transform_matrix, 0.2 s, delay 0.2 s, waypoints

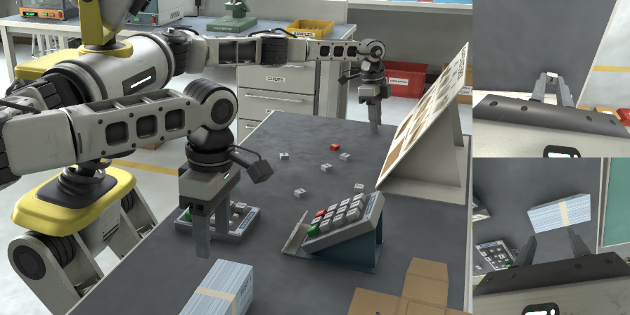R 369 -242 141, 0 0 -100, 0 -100 0, 60. L 479 634 26, 15 -3 -99, 19 98 0, 20. Base. Camera 670 -878 588, -35 84 -41, 93 38 -1
right matrix: 1.000 -0.003 -0.003 0.369 -0.003 -1.000 0.003 -0.242 -0.003 -0.003 -1.000 0.141; gripper: 0.060
left matrix: -0.969 0.194 0.154 0.479 0.191 0.981 -0.032 0.634 -0.158 -0.001 -0.987 0.026; gripper: 0.020
base: 0.000 0.000 0.000

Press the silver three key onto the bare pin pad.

right matrix: 1.000 -0.004 -0.015 0.369 -0.004 -1.000 0.000 -0.242 -0.015 0.000 -1.000 0.141
left matrix: -0.895 0.421 0.143 0.467 0.417 0.907 -0.063 0.586 -0.156 0.003 -0.988 0.046; gripper: 0.000
base: -0.001 0.000 0.000
